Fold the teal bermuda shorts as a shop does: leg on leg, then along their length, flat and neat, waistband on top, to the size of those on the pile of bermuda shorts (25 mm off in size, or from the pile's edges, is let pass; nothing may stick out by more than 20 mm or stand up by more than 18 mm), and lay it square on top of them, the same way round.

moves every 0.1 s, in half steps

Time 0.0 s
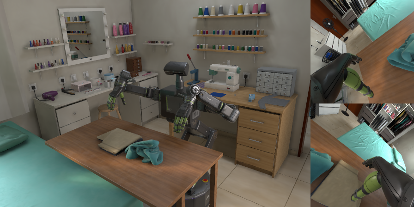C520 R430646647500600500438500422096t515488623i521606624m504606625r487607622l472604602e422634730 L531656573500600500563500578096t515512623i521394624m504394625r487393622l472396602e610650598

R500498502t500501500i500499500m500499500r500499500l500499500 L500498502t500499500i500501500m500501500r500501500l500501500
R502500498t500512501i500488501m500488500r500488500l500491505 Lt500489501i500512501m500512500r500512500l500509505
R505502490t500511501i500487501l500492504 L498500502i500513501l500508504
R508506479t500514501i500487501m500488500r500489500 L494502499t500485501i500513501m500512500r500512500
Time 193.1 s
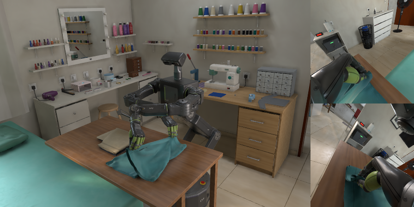C520 R525698629514596477552473419002t514530624i521546624m502548626r487548622l473549609e444655704 L458673550469590469448511585000t512462626i519449626m504449625r487453622l472451610e537635596

R482514518 L469522529498502500500
R482514520500498500500 L467522529
R482514520 L467524529t505473489i500514494m500507497e464508519
R482514518 L467526531498500502500t504481494i501510496m500505498
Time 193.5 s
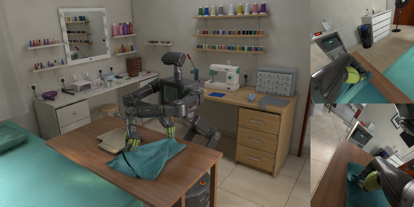C520 R521701632515596477552473419002t514530624i521546624m502548626r487548622l473549609e441656709 L451679555468589468449512585000t512462625i519449626m504449626r487453622l472451610e531637599

R484512519502500500500 L469524529t504479493i501511496
R484510517502498502500 L469524529t504480494i500511496
R484510517 L469526529498500502500
R484510517 L469526529
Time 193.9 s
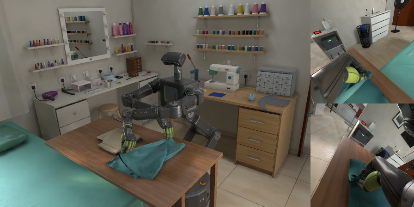C520 R517704635514597478553474419002t514530624i521546624m502548626r487548622l473549609e438657712 L444685561467589467449513585000t513463626i521449626m503448626r487453622l472451610e524641603

R484510517 L469526529
R486508515 L469526529500500502500
R486506515500498500500 L469526529498500504500
R486506515 L469526529
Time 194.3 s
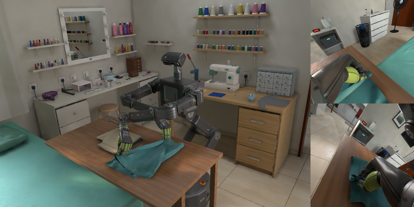C520 R514706638514597478554474420002t514530624i521546624m502548626r487548622l473549609e436657716 L437691567466588467449513585000t512463626i520449626m503448626r487453622l472451610e518645608

R487506513 L469526529
R489506513 L469524527500500502500
R488506515500498500500 L469524529
R486506515 L471522529498500502500
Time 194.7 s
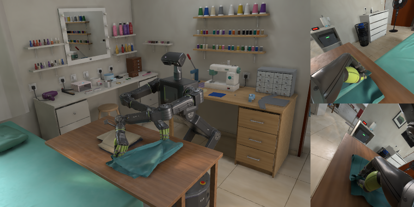C520 R511708640514597479555474420002t514530624i521546624m502548626r487548622l473549609e434657719 L430697572465588467449512585000t512463626i520449626m503448626r487453622l472451610e511648615

R489504513 L471522529498500502500
R489504511 L471522527
R491504511500498500500 L471520527500500502500
R493504509 L475518526
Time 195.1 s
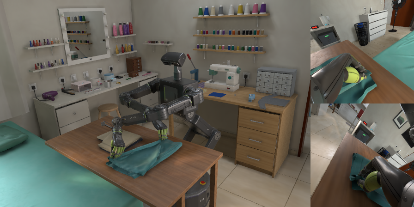C520 R509709642515597478555474421002t514530624i521546624m502548626r487548622l473549609e433657722 L423702578464587466449512585000t512463626i520449626m503448626r487453622l472451610e504652625

R493502509 L478514522
R495502508 L482512518
R497500506 L488508515t504477492i499512495m501506497
R502500504 L495502510498500502500t505475491i499513495m501507497
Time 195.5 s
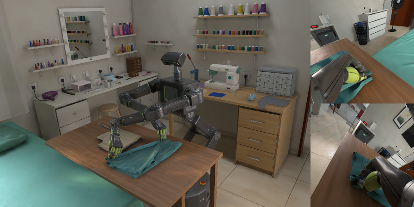C520 R507710643515597478555474421002t514530624i521546624m502548626r487548622l473549609e432656724 L419705581464587466449512585000t512462626i520448626m504448626r487453622l472451610e498654636

Lt505472489i499515494
Lt506469487i500517493m501508496
Lt506467485i500518492m501509495
Lt507465484i502519492
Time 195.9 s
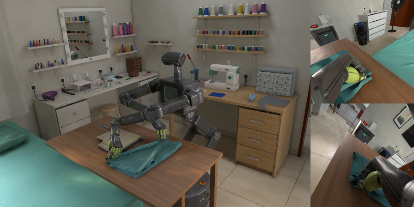C520 R507710643515597479555474421002t514530624i521546624m502548626r487548622l473549609e432657724 L419705582464587465449512585000t512462626i521449626m504448626r487453622l472451610e498655637

hold
Lt506466484
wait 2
R504496500 L506492499
R506494501 L511484495
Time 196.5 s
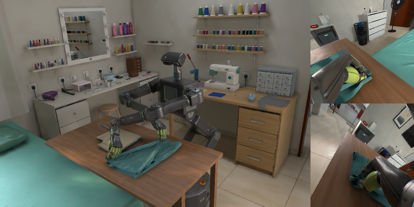C520 R507710643515597479555474421002t514530624i521546624m502548626r487548622l473549609e432656724 L419705582464587465449513585000t513462626i522450626m504448626r487453622l472451610e498654636

R508488499 L515474487
R513484495 L522466484e519476452
R515480493 L528458481
R517478492 L533450475502500500500
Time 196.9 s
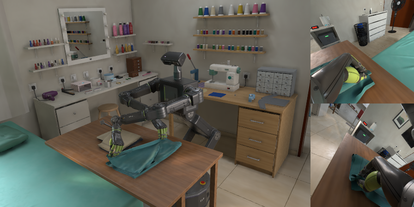C520 R509707642515597479555474421002t514530624i521546624m502548626r487548622l473549609e432655722 L423699579464586465449513585000t513462626i522450626m504448626r487453622l472451610e503650626

R517476490500502500500 L535448471502500498500
R519472488 L537444470
R521472486 L539444470
R521472486 L541442470
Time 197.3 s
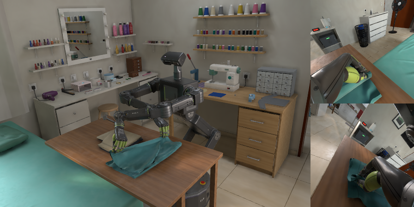C520 R512702640515597478555474421002t514530624i521546624m502548626r487548622l473549609e434653718 L430688572465587466449512585000t513462626i522450626m504448626r487453622l472451610e511644615

R521470486500502500500 L541444470
R520470486e503492486 L541444468502500498500e536466465
R521470486e512490477 L541444468
R523468486500502500500e513484475 L543442470502500498500
